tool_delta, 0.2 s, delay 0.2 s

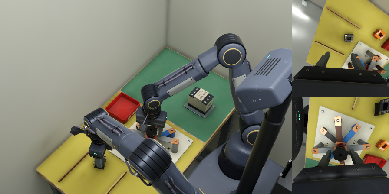R 15 1344 896, 0 100 0, -96 0 26, 61. L -164 1303 762, 0 100 0, 26 0 97, 70. Base. Camera 1458, 0 78 62, 100 1 0

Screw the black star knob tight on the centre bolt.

R500499500500500386500 L500500500 B500500500
